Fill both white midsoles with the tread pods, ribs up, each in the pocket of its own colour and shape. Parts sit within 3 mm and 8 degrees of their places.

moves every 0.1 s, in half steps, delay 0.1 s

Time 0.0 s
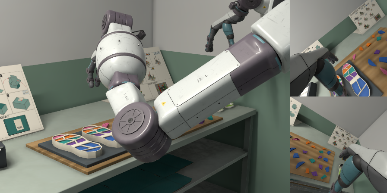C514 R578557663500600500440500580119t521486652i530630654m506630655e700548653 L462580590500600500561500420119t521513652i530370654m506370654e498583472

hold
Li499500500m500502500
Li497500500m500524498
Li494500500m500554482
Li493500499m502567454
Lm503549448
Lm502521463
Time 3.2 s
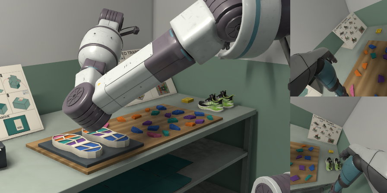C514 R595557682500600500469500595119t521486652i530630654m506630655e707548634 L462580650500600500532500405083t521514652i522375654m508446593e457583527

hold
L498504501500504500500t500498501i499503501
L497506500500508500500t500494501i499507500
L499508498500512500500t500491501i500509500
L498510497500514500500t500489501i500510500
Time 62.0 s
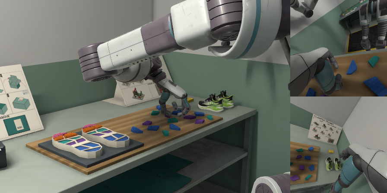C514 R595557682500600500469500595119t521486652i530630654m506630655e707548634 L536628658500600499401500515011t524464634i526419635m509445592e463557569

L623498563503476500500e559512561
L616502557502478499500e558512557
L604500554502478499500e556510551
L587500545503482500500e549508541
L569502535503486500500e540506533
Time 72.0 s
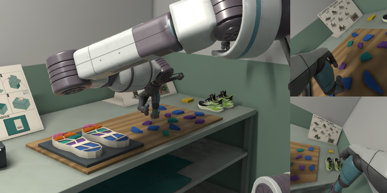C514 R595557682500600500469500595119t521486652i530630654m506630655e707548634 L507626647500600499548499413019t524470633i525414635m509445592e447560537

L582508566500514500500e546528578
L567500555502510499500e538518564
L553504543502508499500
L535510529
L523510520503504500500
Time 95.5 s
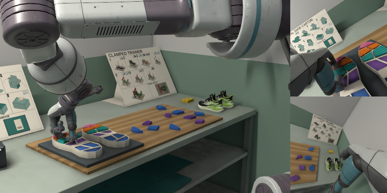C514 R595557682500600500469500595119t521486652i530630654m506630655e707548634 L426627577503600504577500436014t524467633i526419635m509445579e439514458

Li500497501
Li499497501
Li499497501
hold
hold
L498490501495498504500i500497501
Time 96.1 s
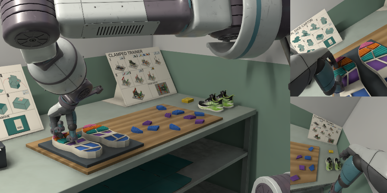C514 R595557682500600500469500595119t521486652i530630654m506630655e707548634 L427627577503600504577500436017t524468633i526417635m509445579e439514458

L502478503492498506500t500498500i500499500m500500514
L508470511i500501500m500501510
L517472520497500502500m500500508
L531482531498498501500m500499505
L546492548500496500500
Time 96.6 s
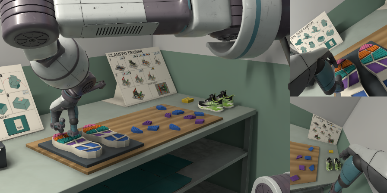C514 R595557682500600500469500595119t521486652i530630654m506630655e707548634 L429621579500600500578500437015t524467633i525416635m509446589e438515461

L562500566500496500500m500500503
L574502577500494500500
L581502587498494501500
L585500589498494501500e480528616
L585500589500494500500e486524624
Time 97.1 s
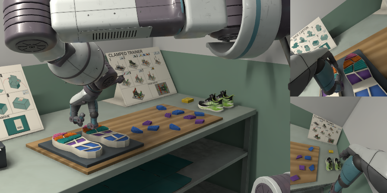C514 R595557682500600500469500595119t521486652i530630654m506630655e707548634 L446621598500600500581500441015t524466633i525416635m509446593e432522484

L585498589500494500500
L585500589500494500500
L586502588500492500500
L585502589500492500500e516526631
L585502589500494500500e525522632
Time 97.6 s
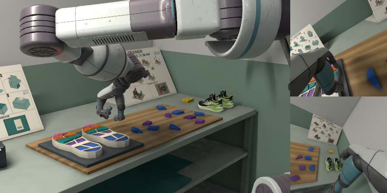C514 R595557682500600500469500595119t521486652i530630654m506630655e707548634 L469621621500600500584500446015t524466633i525417635m509446593e433529517

L585504589500494500500e532522629
L585512586500494500500e540528625
L580516582500494500500e544530617
L572522576501496502500e546530603
L559528561501496502500e543530583
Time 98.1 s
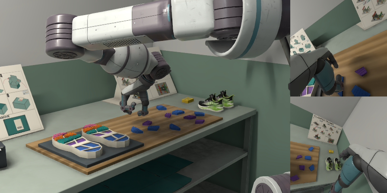C514 R595557682500600500469500595119t521486652i530630654m506630655e707548634 L490623643500600500587499451015t524466633i525417635m509446593e443536549

L546528548500496500500e538526564
L533526533e528520544
L521520522
L510510510
hold
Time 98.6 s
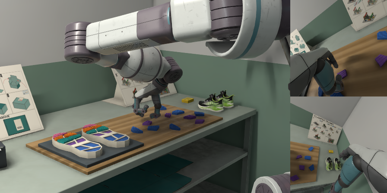C514 R595557682500600500469500595119t521486652i530630654m506630655e707548634 L500630653500600499588499453015t524466633i525417635m509446593e450540559

hold
hold
L499512498
L500522500
L500526500
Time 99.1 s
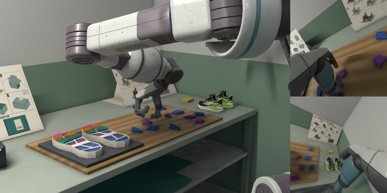C514 R595557682500600500469500595119t521486652i530630654m506630655e707548634 L500631653500600500588500453015t524466633i525417635m509446593e450542559

L500520500t500499500i500502500
L500512500t500496500i501505500
L500506500i501505500
Li501505500
Lt500498500i501505500
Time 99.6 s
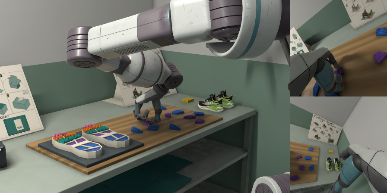C514 R595557682500600500469500595119t521486652i530630654m506630655e707548634 L500635653500600500588500453009t524463633i526421636m509446593e451543559

L500502500500498500500t500502499i500501499
L500502500t500500499i500503498m500500498
Lt500497498i500504497m500501496
L500498500
L500490500t500495498i501506498m500500496
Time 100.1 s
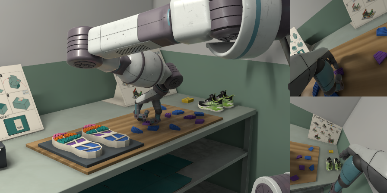C514 R595557682500600500469500595119t521486652i530630654m506630655e707548634 L500635653500600500589500454009t524464633i526423635m509446590e451543560

L499478498m500500496
L494462492500502500500m500500496e487474490
L487454482500504500500m500500496e479468478
L473458468500506500500e470470457
L463472451500508500500t501495498m500500496e463476438
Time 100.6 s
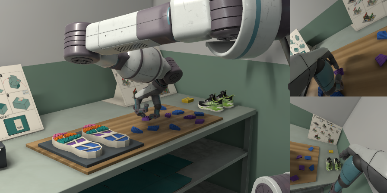C514 R595557682500600500469500595119t521486652i530630654m506630655e707548634 L498627651500600500588500452009t524464633i526423635m509446584e447538555

L448476434500512500500e455472414
L437478420500514500500m500500497e452468393
L432480414500516500500m500499498e453468378
L431484409499516498500e458468371
L430494408499516498500e467472367
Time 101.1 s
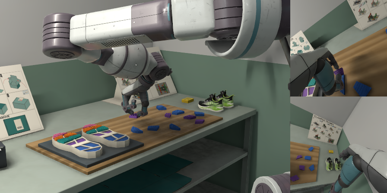C514 R595557682500600500469500595119t521486652i530630654m506630655e707548634 L483621632499600500581501442009t525464633i526423635m509446580e435530527

L431498412500516500500m500499499e476474365
L434498417500516500500e486472375
L441502422499514498500
L450502435499510498500
L460500450500508500500
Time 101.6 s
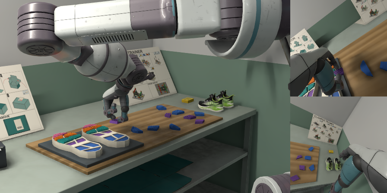C514 R595558682500600500469501595119t521486652i530630654m506630655e707548634 L466621610500600500572500431010t525464633i526423635m509445579e432524496

L473506468500506500500
L484512479500504500500
L493510490
hold
hold
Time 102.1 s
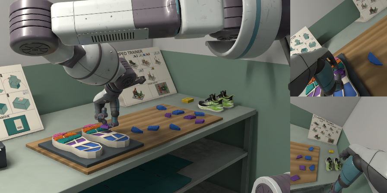C514 R595557682500600500469500595119t521486652i530630654m506630655e707548634 L461622603500600500570500428010t525464633i526423635m509444579e432523489

hold
L500508500500498500500
L500516500500496500500
L502518499500496500500
L500514500
L500510500
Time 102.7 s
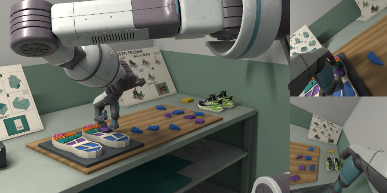C514 R595557682500600500469500595119t521486652i530630654m506630655e707548634 L461625603500600500571500430010t525464633i526423635m509444579e432524490

L500508500t500496499i501504499
Lt500499500i500501500
Lt500501500i500499500
hold
Lt500501500i500498500
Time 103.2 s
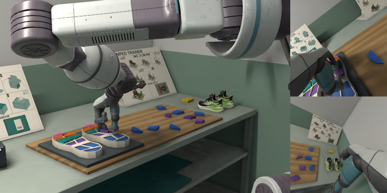C514 R595557682500600500469500595119t521486652i530630654m506630655e707548634 L461626603500600500571500430010t524465633i526423635m509444579e432524491

Lt500502500
Li499497500
Lt500501500i499497500
hold
Lt500499500
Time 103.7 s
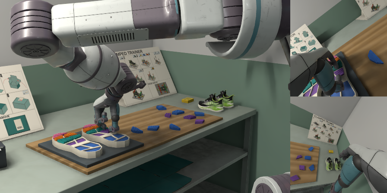C514 R595557682500600500469500595119t521486652i530630654m506630655e707548634 L461626603500600500571500430014t524466633i526420635m509444579e432524491

Li500499500
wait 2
L500490500
L500478500t500502500i499498501
L509470506500498500500t500505500i499494500m500501505
L522472513500496500500m500502509
L542484526500494500500m500502509
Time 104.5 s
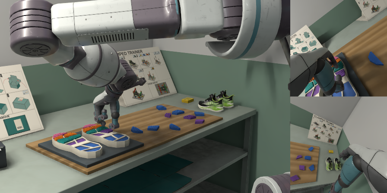C514 R595557682500600500469500595119t521486652i530630654m506630655e707548634 L463622604500600500572500431018t524469633i525415635m509445582e432523491

L559496535500492500500i500499500m500500508e497512572
L580502550500490500500m500499505e501520604
L596500560498488501500m500499504e508528627
L607500565498486501500e519534641
L610502565500486500500e530536645
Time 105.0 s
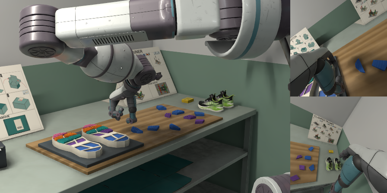C514 R595557682500600500469500595119t521486652i530630654m506630655e707548634 L482621615500600500578500437021t524471633i525413635m509446592e433529518

L612510565500486500500e539540648
L611518567498486501500e551546647
L611524567498484501500e563548640
L609526568500484500500e573548633
L611524567500486500500e580546625
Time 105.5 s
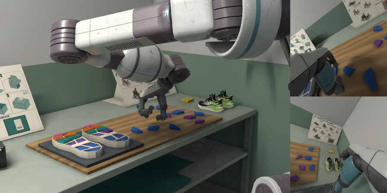C514 R595557682500600500469500595119t521486652i530630654m506630655e707548634 L510625632500600500586500449021t524471633i525413635m509446593e448541555

L611522564500486500500e585546616
L611508567500486500500e592538608
L610502565500486500500e596532600
L603502560500486500500e595530589
L594502554500488500500e590526575
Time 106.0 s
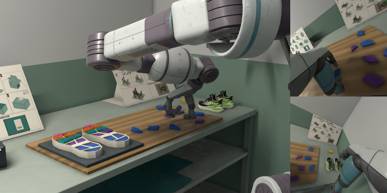C514 R595557682500600500469500595119t521486652i530630654m506630655e707548634 L539628649500600499592500460021t524471633i525413635m509446593e472551582

L576498548501490502500e576518558
L561500537503492500500e563514543
L541508524502494499500e543512527
L526514515
L510510507
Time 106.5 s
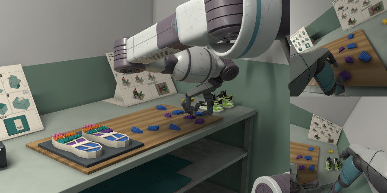C514 R595558682500600500469500595119t521486652i530630654m506630655e707548634 L556629659500600499595500468021t524471633i525413635m509446593e487555593

hold
L500500500
hold
L500502500
L498512501
